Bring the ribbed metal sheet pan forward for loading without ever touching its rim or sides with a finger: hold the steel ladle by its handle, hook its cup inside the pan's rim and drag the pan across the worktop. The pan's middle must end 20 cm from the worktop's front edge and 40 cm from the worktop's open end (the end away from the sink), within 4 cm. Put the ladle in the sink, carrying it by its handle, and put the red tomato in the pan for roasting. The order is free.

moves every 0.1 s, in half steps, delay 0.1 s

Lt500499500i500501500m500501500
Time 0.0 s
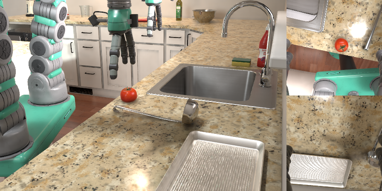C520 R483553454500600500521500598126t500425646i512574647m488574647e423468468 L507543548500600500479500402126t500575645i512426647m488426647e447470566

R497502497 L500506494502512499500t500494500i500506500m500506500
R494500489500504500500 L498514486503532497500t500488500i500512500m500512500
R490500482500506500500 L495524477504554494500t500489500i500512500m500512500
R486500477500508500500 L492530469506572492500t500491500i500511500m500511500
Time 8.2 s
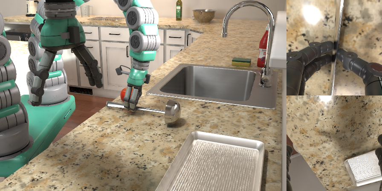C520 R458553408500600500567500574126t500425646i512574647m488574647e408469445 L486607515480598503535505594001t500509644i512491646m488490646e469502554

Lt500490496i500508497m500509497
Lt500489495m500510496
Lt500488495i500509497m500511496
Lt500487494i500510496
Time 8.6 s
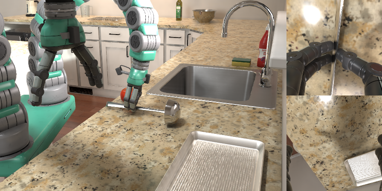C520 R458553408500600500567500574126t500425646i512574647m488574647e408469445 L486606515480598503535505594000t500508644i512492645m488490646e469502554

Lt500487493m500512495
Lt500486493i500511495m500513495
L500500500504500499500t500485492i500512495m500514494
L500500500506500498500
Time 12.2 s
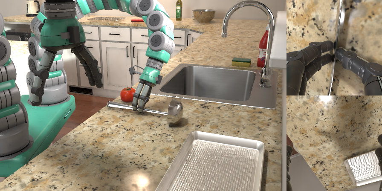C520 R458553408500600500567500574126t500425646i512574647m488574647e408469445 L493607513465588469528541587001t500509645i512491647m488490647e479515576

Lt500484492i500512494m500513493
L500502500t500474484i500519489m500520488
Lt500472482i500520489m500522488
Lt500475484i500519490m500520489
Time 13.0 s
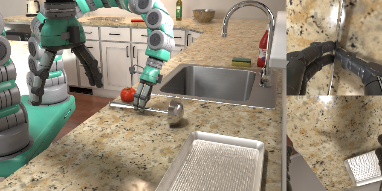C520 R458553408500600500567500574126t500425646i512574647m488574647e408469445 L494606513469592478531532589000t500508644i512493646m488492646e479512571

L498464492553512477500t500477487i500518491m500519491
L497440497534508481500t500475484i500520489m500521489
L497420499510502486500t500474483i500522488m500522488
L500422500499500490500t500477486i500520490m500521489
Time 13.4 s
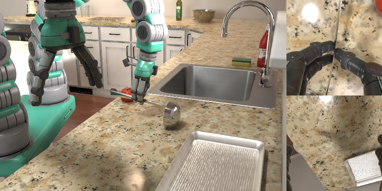C520 R458553408500600500567500574126t500425646i512574647m488574647e408469445 L493598512482598507540501592000t500507644i512493646m488492646e469499548

L500444500498500494500t500477486i500521489m500523487
L500468500t500480488i500519490m500521488
Lt500477486i500521488m500523487
Lt500476485i500522487m500524486
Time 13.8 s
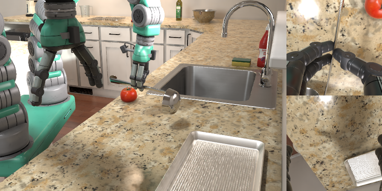C520 R458553408500600500567500574126t500425646i512574647m488574647e408469445 L493586512487599506540500592000t500506643i512492646m488491647e463491550

Li500522488
L501498497499500498500
L507486481499504498500m500525486
L516474459497506497500
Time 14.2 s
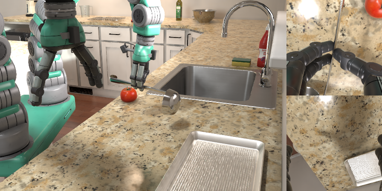C520 R458553408500600500567500574126t500425646i512574647m488574647e408469445 L494585512487599506540500592000t500506643i512493646m488491647e463491550

L527468428497510497500
L535472405498516494500
L540488389498520494500
L542502383496522493500
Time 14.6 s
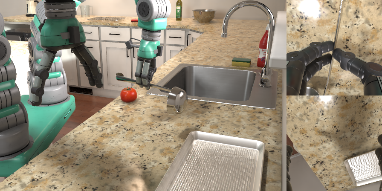C520 R458553408500600500567500574126t500425646i512574647m488574647e408469445 L500579496490599506548500588000t500506643i512492646m488491647e464492537

L544516383496522493500
L544518387495522491500
L542518394496520493500
L540516401496518493500e524558417
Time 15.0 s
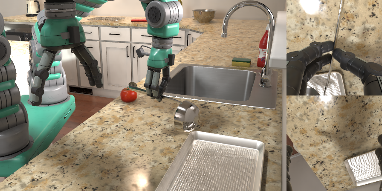C520 R458553408500600500567500574126t500425646i512574647m488574647e408469445 L509581472494600505561500579000t500506643i512492646m488491647e466503513

L533518412496516493500t500477486e527556435
L527516433494514496500
R500500500 L517510455495510497500
L510506480
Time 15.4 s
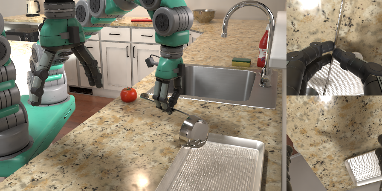C520 R457553408500600500567500574126t500425646i512574647m488574647e408469445 L515584455496600504570500572000t500506643i512493646m488491647e471517497

R500500500
hold
hold
R500500500 L497520503501500502500
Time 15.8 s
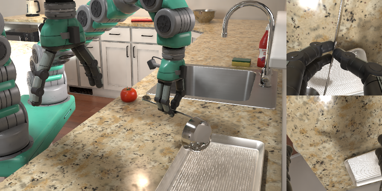C520 R458553408500600500567500574126t500425646i512574647m488574647e408469445 L515585454497600503570500571000t500506643i512492646m488491647e472520495

L496540506503500503500
L494552506504498505500t500477487m500526485
L489550506506498506500
L478544511507498508500
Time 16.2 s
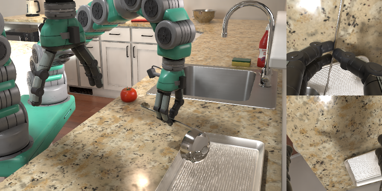C520 R458553408500600500567500574126t500425646i512574647m488574647e408469445 L514593455494600505570500572000t500506643i512493646m488491647e473521495

L465532515509500510500
L456518518509500510500
L449510518507500508500
L440506521507500508500i500524487m500523486
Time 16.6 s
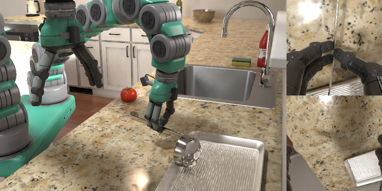C520 R458553408500600500567500574126t500425646i512574647m488574647e408469445 L506599458488599512569500572000t500507644i512492646m488493646e472522494

L430500524506500506500
L421502529t500476485i500526486m500520488
L421500529503500503500
L422500531504500505500
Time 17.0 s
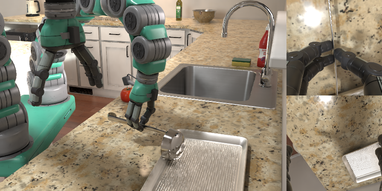C520 R458553408500600500567500574126t500425646i512574647m488574647e408469445 L491600464485598515569500572000t500507644i512491647m488495645e465513498

L424498531
L423500535
L424498537501502502500
L424500539
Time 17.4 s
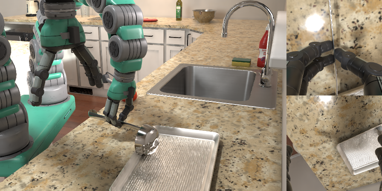C520 R458553408500600500567500574126t500425646i512574647m488574647e408469444 L477600470484597515569500573000t500507644i512491647m488495645e455504505

L426496538
L427498540e462474533
L427498540i500526484m500519489
L426498538
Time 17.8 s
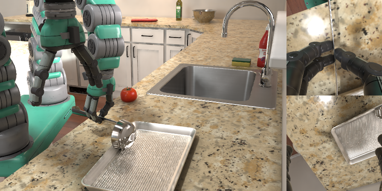C520 R458553408500600500567500574126t500425646i512574647m488574647e408469444 L460600479484597516569500572000t500507644i512491647m488495645e445498512

L429498540
L439498532
L457498522
L475498514
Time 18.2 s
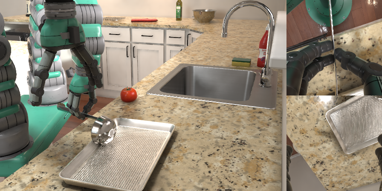C520 R458553408500600500567500574126t500425646i512574647m488574647e408469444 L446600487484597516569500572000t500507644i512491646m488495645e435493519

hold
hold
hold
L514492491
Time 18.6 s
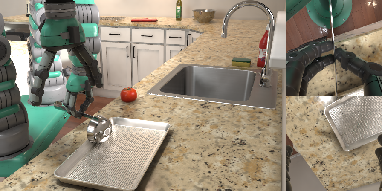C520 R458553408500600500567500574126t500425646i512574647m488574647e408469445 L444600488483597516569500572000t500507644i512491646m488495645e433492521

L527480485501500502500
L525458486
L516436491500498500500
L509420495
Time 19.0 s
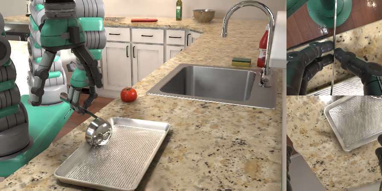C520 R458553408500600500567500574126t500425646i512574647m488574647e408469445 L448594486482597516569501572000t500507644i512492645m488493646e436491520

L506418500499496498500
L513420508499494498500i500524487m500523487
L528430521497490497500
L553456548497484497500
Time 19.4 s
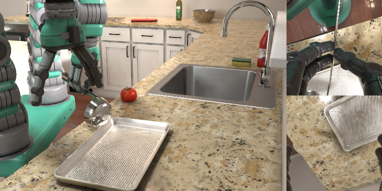C520 R458553408500600500567500574126t500425646i512574647m488574647e408469445 L450577487483597515566500575000t500506644i512493645m488492646e434484525

L579482569496476495500
L594498583496472493500
L596502589495472491500
L594504592497472490500
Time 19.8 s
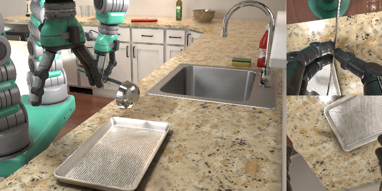C520 R458553408500600500567500574126t500425646i512574647m488574647e408469445 L467573501484598509552501585000t500506644i512493645m488492646e440480538

L594504592497472490500
L596506589497472490500
L598504588497472490500
L598504588498472488500
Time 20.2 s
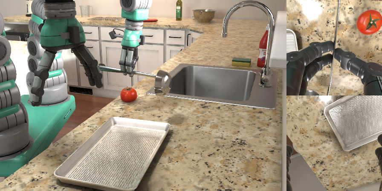C520 R458553408500600500567500574126t500425646i512574647m488574647e408469445 L487575520488599503534501594000t500506644i512493645m488492646e450481553

R501500504t500503500i500498500m500498500 L596504591498472488500
R504504524t500508500i500492500m500492500 L594506592499472490500
R510510549t500512500i500488500m500488500 L594506590501472489500
R514518582t500511500i500489500m500489500 L596506589500472487500
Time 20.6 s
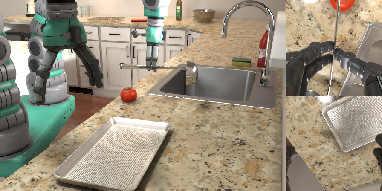C520 R458553411500600500567500574120t500431646i512568647m488568647e408469446 L508576538494600500514501599000t500506644i512493645m488492646e459483566

R517522606t500508499i500490499m500490499 L598506588500472487500
R521522619t500506500i500489500m500489500 L596506589503472489500
R524526627t500505500i500496500m500496500 L596506589503472489500
R523526631t500506500i500496500m500496500e512506589 L598504588502470487500
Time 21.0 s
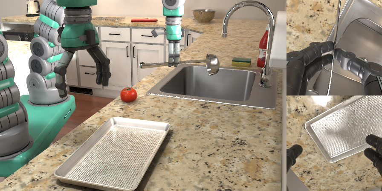C520 R462558433500600499567500574095t500442646i512554647m488554647e409469459 L528577557500600500493500600000t500506644i512493645m488492646e469487575

R523526631t500498500i500497500m500497500 L595508587503472489500
R523526631t500509501i500487500m500487500 L595510585503472489500
R525526631t500501500i500499500m500499500 L592516584503472489500
R523528631t500506500i500497500m500497500 L582544572505476488500
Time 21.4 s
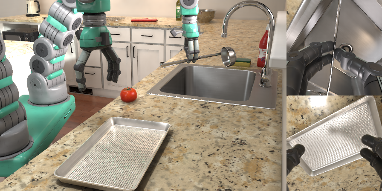C520 R467564460500600499567501574082t500447646i512547647m488547647e411470478 L548578575506600502473500596000t500506644i512493645m488492646e481493581

R523528631t500500499i500505500m500505500 L562574556503482491500
R523528631e516520581 L537604530502490493500
R523528631 L517620513503496495500
R523528631t500499500 L503632501
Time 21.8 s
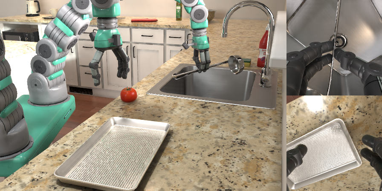C520 R471569484500600499567501574084t500449646i512550647m488550647e414474496 L559592585510599504462500593000t500506644i512493645m488492646e492504586

R524526633 L499632496
R524526633 L499628496
R524528633 L499620496t500477486i500523487m500524486
R523528631 L499600496
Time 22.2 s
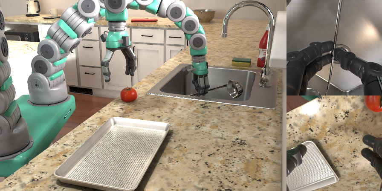C520 R477576515500600499567501574086t500448646i512551647m488551647e418480512 L560622586510599505462499592000t500506643i512493645m488492647e499517586

R523528629e523534572 L499584496
R520536613 L499566498
R516542589 L499550498
R508546552 L499538498
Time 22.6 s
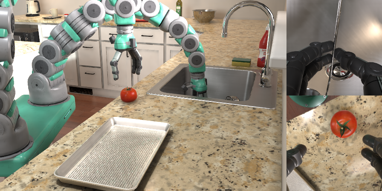C520 R481582539500600499567501574086t500448646i512551647m488551647e423487528 L560639586510599505462499593000t500506643i512493645m488492647e504528586

R504542524 L501532497
R502524506 L501518497
R501508502 L499506498
L500500500499500498500
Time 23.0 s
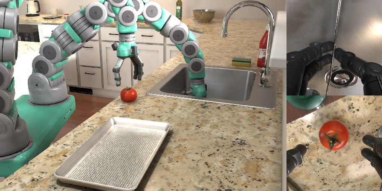C520 R482589544500600500567500574086t500448646i512551647m488551647e427492532 L560644585511599505462499593000t500506643i512493645m488492647e505533586

hold
Lt500482491i500518491m500519490
Lt500494497i500506497m500507497
Lt500501500i500499500m500499500
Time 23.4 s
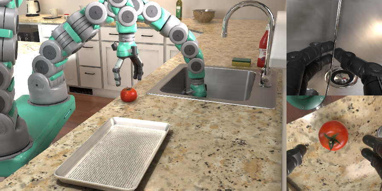C520 R482589544500600500567500574086t500448646i512551647m488551647e426491532 L560644585511599505462500593000t500507644i512493646m488492647e505533586

Lt500501500i500499500
Lt500501500i500498500m500499499
L498502501t500502499m500499499
Lt500506500i500495500m500493500
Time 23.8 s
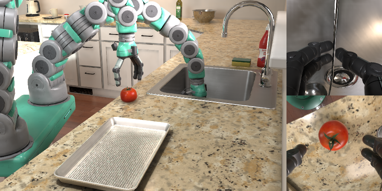C520 R482589544500600500567500574086t500448646i512551647m488551647e426491532 L560644585511599505462500593002t500509644i512490646m488490647e505532586

Lt500509501i500493500m500492500
Lm500494500
Li500496501
L500496500t500504501i500496501m500498500
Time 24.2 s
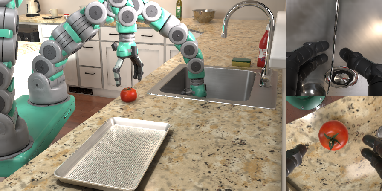C520 R482589544500600500567500574086t500448646i512551647m488551647e426491532 L560644585511599505462500593017t500518645i512484646m488483647e505533586

L500476500t500506501i500494501m500495500
L500452500
L502428499i500496500
L502412499
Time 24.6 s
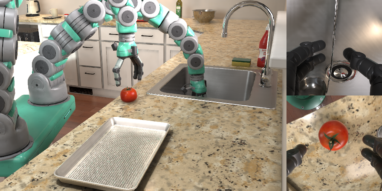C520 R482589544500600500567500574086t500448646i512551647m488551647e426491532 L559638586511599505462500593027t500523646i512478647m488478647e504529587

L502390499
L500376500
L502366499
L500366500
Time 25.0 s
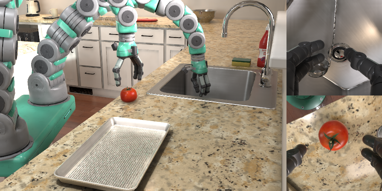C520 R482589544500600500567500574086t500448646i512551647m488551647e427491532 L560614585512599505462500593029t500524646i512477647m488477647e497516587

L500378500
L503388501
L502414499
L502442499
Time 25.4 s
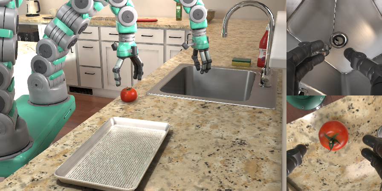C520 R482589544500600500567500574086t500448646i512551647m488551647e426491532 L560589585512599505462500593029t500524646i512477647m488477647e491503586

L500472500
hold
hold
L500500500
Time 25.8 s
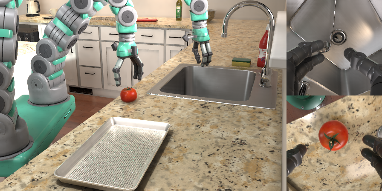C520 R482589544500600500567500574086t500448646i512551647m488551647e426491532 L560584585511599505462500593029t500524646i512477647m488477647e490500585

R500504500t500504500i500498500m500498500
R499518498t500505500i500496500m500496500
R499536498t500501500i500501500m500501500
R502550499t500503500i500498500m500498500
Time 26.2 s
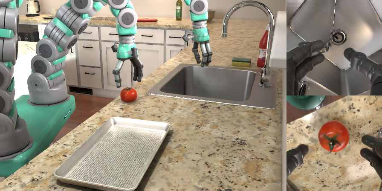C520 R482592544500600500567500574080t500451646i512549647m488549647e427492532 L560584585511599505462500593029t500524646i512477647m488477647e490500585

R502554499t500499500
R499550498t500501500i500499500m500499500
R499540498t500505500i500495500m500495500
R500524500t500500499i500499500m500499500
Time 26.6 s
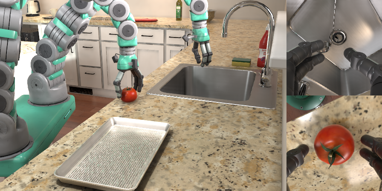C520 R482603543500600500567500574079t500452646i512548647m488548647e430497534 L560584585511599505462500593029t500524646i512477647m488477647e490500585

Rt500504500i500496500m500496500
Rt500498500i500501500m500501500
Rt500501500i500498500m500498500
Rt500503500i500495500m500495500
Ri500496500m500496500
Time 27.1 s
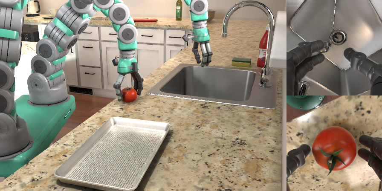C520 R482604543500600500567500574075t500454645i512546647m488546647e431498534 L560584585511599505462500593029t500524646i512477647m488477647e490500585

Rt500505500i500495500m500495500
Rt500505500i500495500m500495500
Rt500505500i500495500m500495500
Rt500505500i500495500m500495500
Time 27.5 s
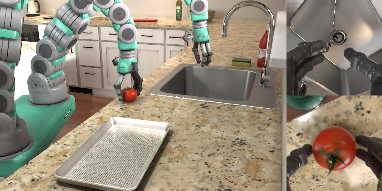C520 R482604543500600500567500574065t500458645i512541647m488541647e431498534 L560584585511599505462500593029t500524646i512477647m488477647e490500585

Rt500501500i500495500m500495500
Rt500502500i500499500m500499500
Rt500506499i500496499m500496499
Rt500511499i500493499m500493499
Rt500512498i500492498m500492498
Rt500513498i500491499m500491499
Ri500490499m500490499
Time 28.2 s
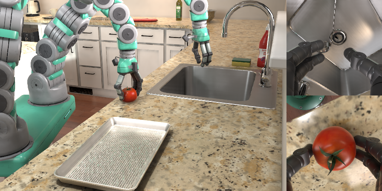C520 R482604543500600500567500574056t500463645i512536646m488536646e431498534 L560584585511599505462500593029t500524646i512477647m488477647e490500585

hold
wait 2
R500478500500502500500
R499452498
R501430489500504500500
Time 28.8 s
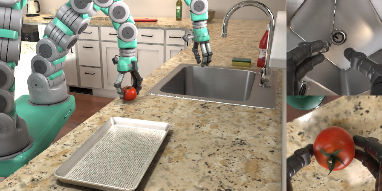C520 R482601543500600500568500574054t500464645i512535647m488534647e431497534 L560584585511599505462500593029t500524646i512477647m488477647e490500585

R502422474500506500500
R499434437498510501500e480466462
R499454406500512500500e487472452
R499478385501514502500e498478440
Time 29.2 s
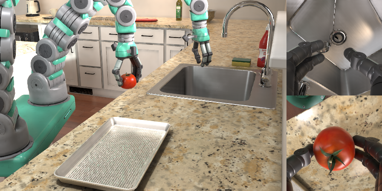C520 R482587534501600500571499570054t500464645i512534647m488534647e426490528 L560584585511599505462500593029t500524646i512477647m488477647e490500585

R498494377499516503500
R498500370498516501500
R498500370498516501500
R498500370498516501500
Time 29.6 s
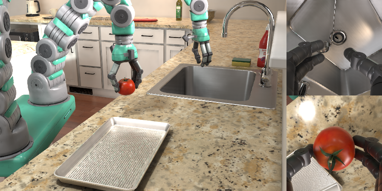C520 R481586512500600501578499563054t500464645i512534647m488534647e426485514 L560584585511599505462500593029t500524646i512477647m488477647e490500585

R498502370498516501500
R499500372498516501500
R499500372496516501500e517494434
R498500370497514499500e518496433
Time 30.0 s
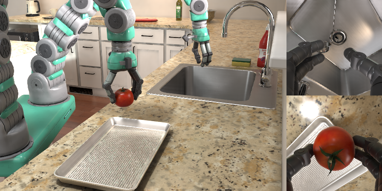C520 R481586482500600501585499552054t500464645i512534647m488534647e429482498 L560584585511599505462500593029t500524646i512477647m488477647e490500585

R498500370497514499500e519498427
R498500370498516501500
R500506376498516501500
R499530398497512499500
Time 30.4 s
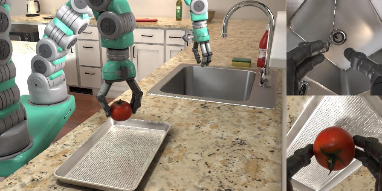C520 R480586455500600501591500542053t500464645i512534647m488534647e433481481 L560584585511599505462500593029t500524646i512477647m488477647e490500585

R500554427497508499500
R500566460
R500566485
R501554497
